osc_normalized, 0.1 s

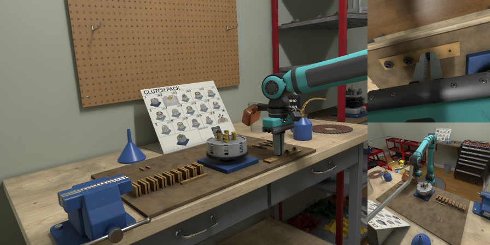R 574 59 40, 0 0 -100, 9 100 0, 8. Camera 3 968 361, 75 -64 -19, -66 -75 -8

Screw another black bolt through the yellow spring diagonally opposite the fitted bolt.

[0.011, 0.017, 0.054, 0.000, 0.001, 0.083, 0.99]
